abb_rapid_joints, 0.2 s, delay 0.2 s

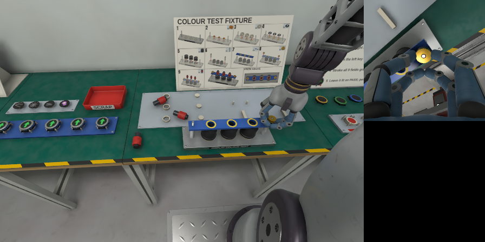R joints 23 14 135 0 31 102, 632 -148 108, 0 0 -100, -58 -82 0, 22, tips 18 -20 146, 18 18 147, -18 7 142, -18 -7 143. Torso joints 384. Base. Head -4 51. Camera 298 185 546, 63 -4 -78, -7 -100 0
MoveAbsJ [23.5,14.3,134.8,-0.1,30.9,101.8], vmax, fine, tool0;
g_MoveTo 22.2;
Set_thumb [18.1,-20.0,146.2];
Set_index [18.4,18.2,146.5];
Set_middle [-18.4,7.0,142.4];
Set_ring [-18.4,-7.4,142.7];
Set_torso [384.1];
Set_base [0.0,0.0,0.0];
Set_head [-3.8,50.8];

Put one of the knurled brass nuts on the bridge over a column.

MoveAbsJ [21.5,15.2,133.3,0.0,31.4,157.4], vmax, fine, tool0;
g_MoveTo 7.3;
Set_thumb [18.3,-10.7,143.4];
Set_index [18.4,6.6,142.6];
Set_middle [-18.4,5.9,141.8];
Set_ring [-18.4,-6.5,142.5];
Set_base [0.0,-0.1,0.0];
